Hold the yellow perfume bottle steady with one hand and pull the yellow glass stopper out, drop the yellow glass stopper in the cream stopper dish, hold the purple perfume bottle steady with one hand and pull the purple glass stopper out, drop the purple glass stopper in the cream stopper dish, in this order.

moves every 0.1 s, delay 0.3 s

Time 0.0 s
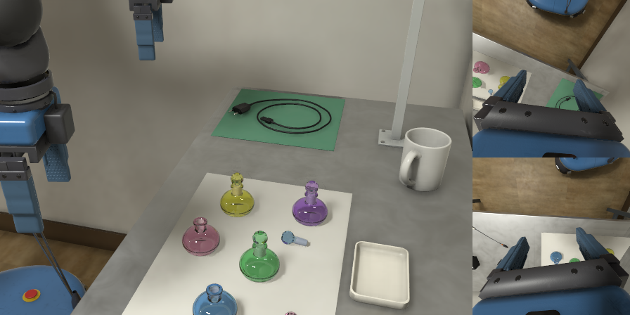C531 R446594375500600500502500600094e377553412 L464583482500600500502500600094e394547514

hold
B501500500
B504500498
B508500496
B511499495
B515499493
B519499491
B522499490
B524498489
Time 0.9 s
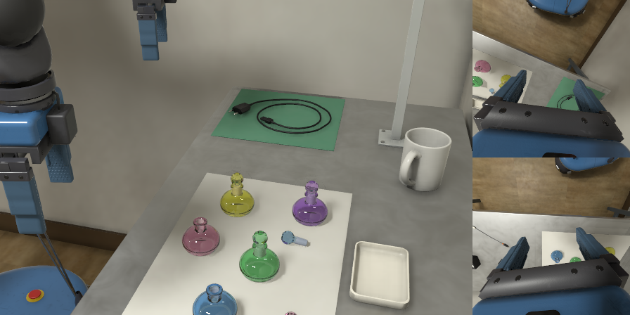C531 R448594374500600500503500600094e381553411 L467582481500600500503500600094e400547513

B527498487
B530499486
B532499485
B533498484
B535497484
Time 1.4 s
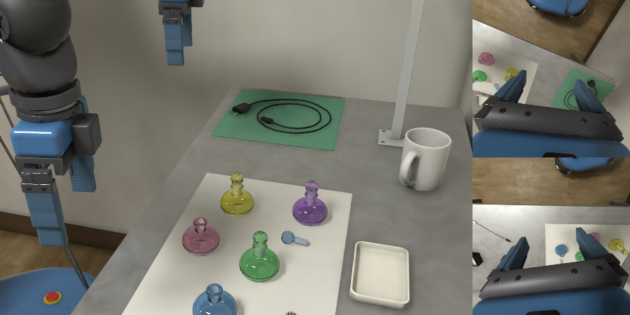C531 R457594368500600500507500600094e392553408 L481582474500600500507500600094e415547509

B536498484
B536498483
B536498482
B537497483
B537498483
